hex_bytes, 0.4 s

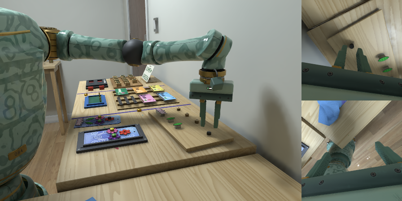R -258 78 233, 0 100 0, -30 0 -95, 110. L 159 253 566, 0 100 -1, -93 0 36, 25. Base. Camera 1103, -1 31 95, 100 3 0

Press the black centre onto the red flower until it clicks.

8008008008008008000008027FA885800800800C6A800800800
